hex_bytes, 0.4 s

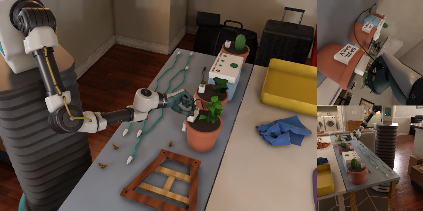R 166 871 1031, 87 32 -37, 39 0 92, 0, tips 17 36 105, 19 55 107, 6 46 63, -10 43 56, -22 42 50. Base. Camera 1844, 1 63 77, 100 -2 0

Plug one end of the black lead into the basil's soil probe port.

8107FB80E8027F984AFFF8098447BF80C7C07B4800800800800800800800800800800800800
